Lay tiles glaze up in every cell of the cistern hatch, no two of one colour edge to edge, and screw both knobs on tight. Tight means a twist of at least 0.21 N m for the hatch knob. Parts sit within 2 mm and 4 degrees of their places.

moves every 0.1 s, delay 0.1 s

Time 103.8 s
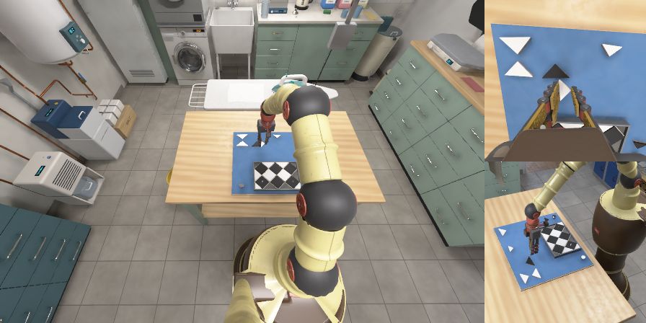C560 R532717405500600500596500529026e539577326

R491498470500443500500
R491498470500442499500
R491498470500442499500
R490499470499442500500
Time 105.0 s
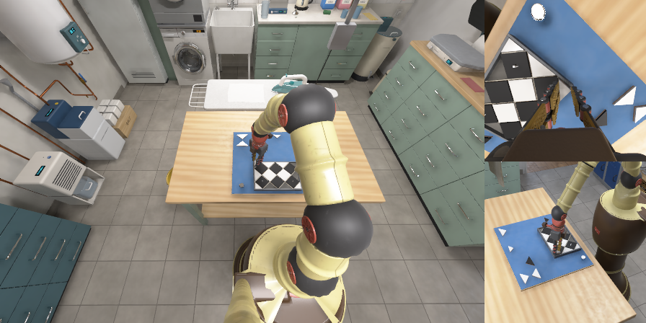C560 R521721376501600499431501572026e533567314

Re498499506
hold
hold
hold
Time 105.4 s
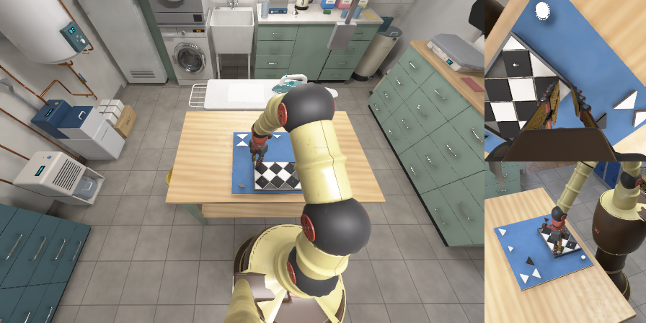C560 R521721376500600499430501572026e533567314

R501502498
R501505497
R501506498
R501503499501500500500
R500500500
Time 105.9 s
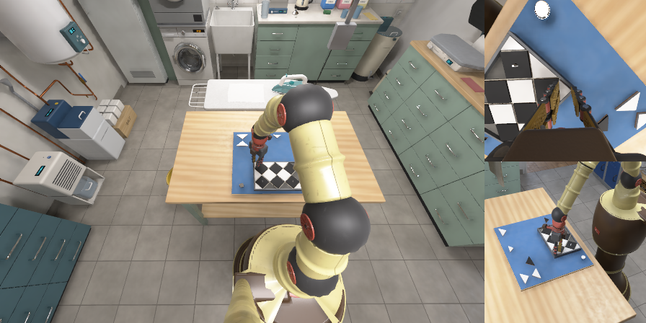C560 R521723376500600499430501572026e532568315

R499498501
R499499501
hold
hold
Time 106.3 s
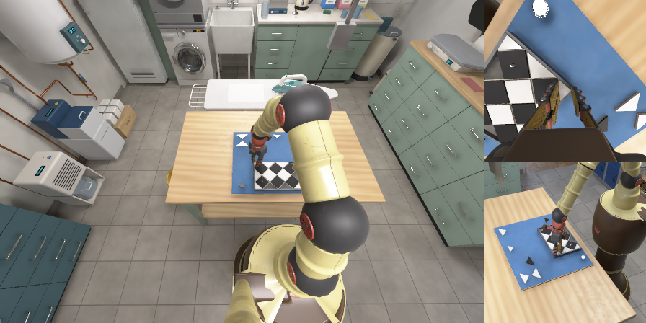C560 R521724376501600499430501572026e532569316

hold
R501498498
R502498498
R501498499
R500498501
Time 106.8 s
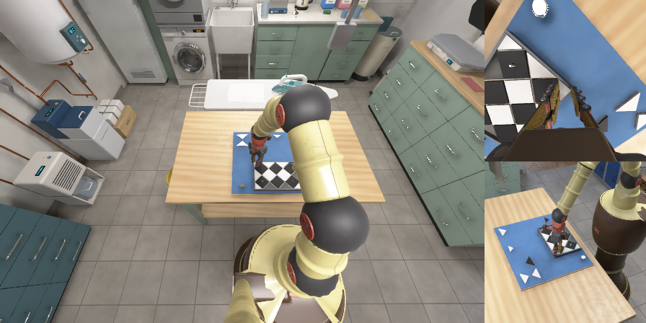C560 R521724376501600500430501572026e532569315

hold
R500499500
hold
hold
R500499499500500500514
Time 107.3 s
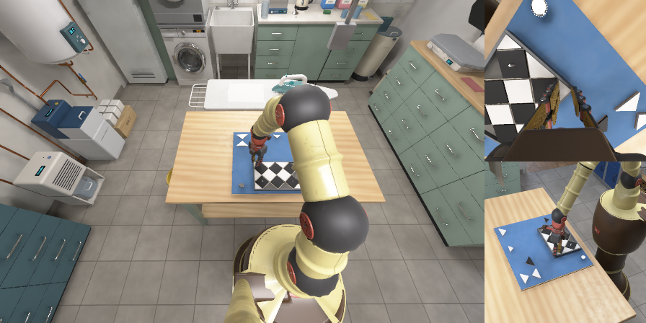C560 R520724377501600500430501572026e532569316

R500499499500500501506
hold
hold
hold
